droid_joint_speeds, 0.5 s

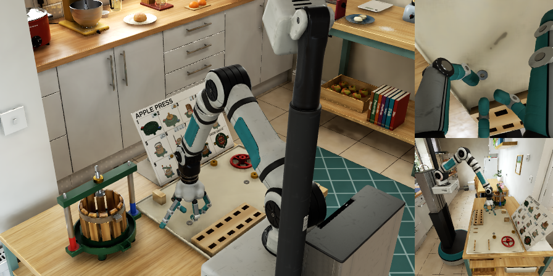R joints 16 52 99 0 29 152, 573 -146 47, 0 0 -100, -98 -20 0, 33, tips 0 -25 133, 110 -36 132, 14 19 132, -14 19 133, -113 -36 129. Torso joints 864. Base. Camera -493 864 1251, 60 -61 -52, -72 -70 0

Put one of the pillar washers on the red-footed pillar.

[-0.01, 0.18, -0.10, 0.00, -0.08, 0.01, 0.79, 0.000, 0.000, 0.000, -0.002, 0.002, 0.003, 0.000, 0.000, 0.000, 0.000, 0.000, 0.000, 0.000, 0.000, 0.000, 0.000, 0.000, 0.000, 0.000]
